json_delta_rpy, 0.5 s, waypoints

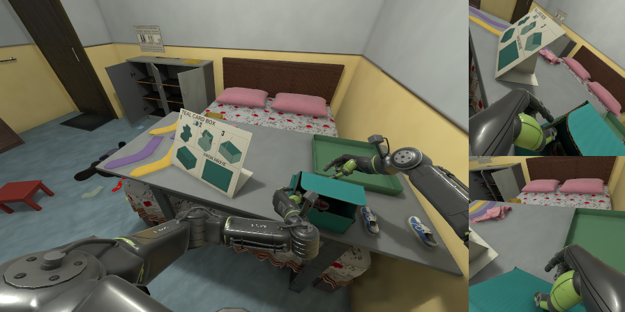R 646 -127 166, -25 61 -75, 97 17 -18, 24, tips 15 20 125, 15 75 126, 6 43 74, -10 40 66, -21 39 60. L 534 -19 130, 86 -33 -40, -29 -95 15, 2, tips 16 -34 124, 20 -57 126, 7 -45 63, -10 -43 56, -22 -42 51. Base. Camera 102 31 624, 70 30 -65, 39 -92 0

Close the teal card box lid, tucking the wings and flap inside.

{"right": {"position": {"x": -0.2, "y": 0.7, "z": -0.8}, "rotation": {"roll": 0.0, "pitch": 0.0, "yaw": 0.1}, "grip": 0.26, "thumb": {"thumb_x": 0.5, "thumb_y": -0.5, "thumb_z": -0.1}, "index": {"index_x": -0.6, "index_y": 0.3, "index_z": -0.1}, "middle": {"middle_x": 0.0, "middle_y": 0.5, "middle_z": -0.5}, "ring": {"ring_x": 0.0, "ring_y": -0.1, "ring_z": 0.0}, "little": {"little_x": 0.4, "little_y": 0.0, "little_z": -0.5}}, "left": {"position": {"x": -47.6, "y": 6.9, "z": 33.3}, "rotation": {"roll": 9.3, "pitch": 1.9, "yaw": -6.1}, "grip": 0.42, "thumb": {"thumb_x": -1.1, "thumb_y": 24.0, "thumb_z": 0.2}, "index": {"index_x": -4.1, "index_y": -28.4, "index_z": -0.8}, "middle": {"middle_x": 0.0, "middle_y": 1.4, "middle_z": 10.0}, "ring": {"ring_x": 0.1, "ring_y": 2.7, "ring_z": 9.2}, "little": {"little_x": 0.8, "little_y": 2.7, "little_z": 7.8}}, "base": {"forward": -0.1, "left": -0.1, "turn_left": 0.0}}
